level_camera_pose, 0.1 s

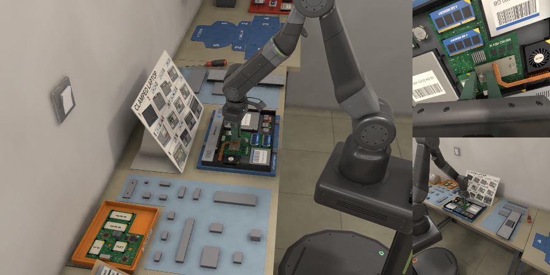R 81 897 1195, 0 100 0, -40 0 -92, 17. Base. Camera 1744, -1 60 80, 100 2 0
R520724549500600500460500408017 B500500500

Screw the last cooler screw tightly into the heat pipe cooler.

R520724549500600500503500400017
